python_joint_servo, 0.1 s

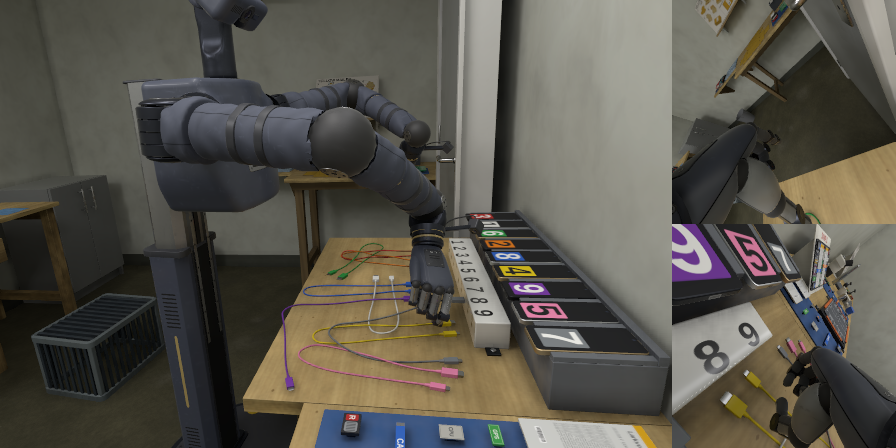R joints 88 17 -118 88 -105 96 -39, 504 -152 33, -20 -4 -98, 34 -94 -3, 7, tips 18 31 106, 18 63 107, 7 43 74, -10 40 66, -21 39 59. L joints 113 63 -130 112 -94 106 -28, 389 413 144, -18 -7 -98, 34 -94 0, 71, tips 15 12 123, 15 -104 124, 6 -43 74, -10 -40 67, -21 -39 60. Torso joints 701. Base. Camera 535 -877 432, -26 93 -28, 97 25 -5
right.servo_j([1.527, 0.297, -2.053, 1.537, -1.833, 1.676, -0.683])
right.gripper.move(0.007)
right.move_thumb(0.018, 0.031, 0.106)
right.move_index(0.018, 0.063, 0.107)
right.move_middle(0.007, 0.043, 0.074)
right.move_ring(-0.010, 0.040, 0.066)
right.move_little(-0.021, 0.039, 0.059)
left.servo_j([1.965, 1.096, -2.266, 1.947, -1.648, 1.847, -0.496])
left.gripper.move(0.071)
left.move_thumb(0.015, 0.012, 0.123)
left.move_index(0.015, -0.104, 0.124)
left.move_middle(0.006, -0.043, 0.074)
left.move_ring(-0.010, -0.040, 0.067)
left.move_little(-0.021, -0.039, 0.060)
torso.move(0.701)
base.move(0.000, 0.000, 0.000)

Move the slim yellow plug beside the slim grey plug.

right.servo_j([1.496, 0.286, -2.067, 1.479, -1.883, 1.595, -0.773])
right.move_thumb(0.018, 0.031, 0.107)
right.move_index(0.018, 0.063, 0.108)
left.gripper.move(0.072)
left.move_index(0.016, -0.106, 0.124)
left.move_ring(-0.010, -0.039, 0.067)
left.move_little(-0.021, -0.039, 0.059)
